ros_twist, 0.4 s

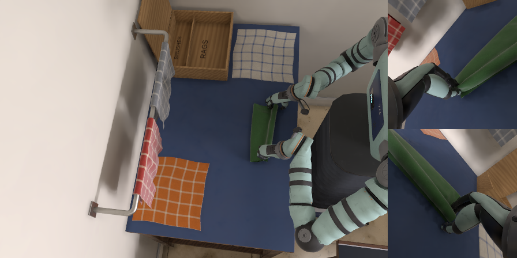R 370 -126 14, 0 0 -100, 100 -8 0, 32, tips 12 17 105, 17 62 106, 4 62 106. L 406 97 48, 0 0 -100, -100 0 0, 0, tips 13 -30 105, 19 -41 105, 4 -40 105. Base. Camera 506 538 1364, 13 -37 -92, -99 -12 -9

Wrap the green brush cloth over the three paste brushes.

right_twist: {linear: {x: 0.001, y: -0.001, z: -0.001}, angular: {x: 0.00, y: -0.01, z: 0.00}}
right_gripper: {position: 0.026}
right_thumb: {thumb_x: 0.003, thumb_y: 0.011, thumb_z: 0.000}
right_index: {index_x: 0.001, index_y: -0.010, index_z: -0.001}
right_middle: {middle_x: 0.000, middle_y: -0.011, middle_z: -0.001}
left_twist: {linear: {x: 0.000, y: 0.000, z: 0.000}, angular: {x: 0.00, y: 0.00, z: 0.00}}
left_gripper: {position: 0.000}
left_thumb: {thumb_x: 0.000, thumb_y: 0.000, thumb_z: 0.000}
left_index: {index_x: 0.000, index_y: 0.000, index_z: 0.000}
left_middle: {middle_x: 0.000, middle_y: 0.000, middle_z: 0.000}
cmd_vel: {linear: {x: 0.000, y: 0.000}, angular: {z: 0.000}}
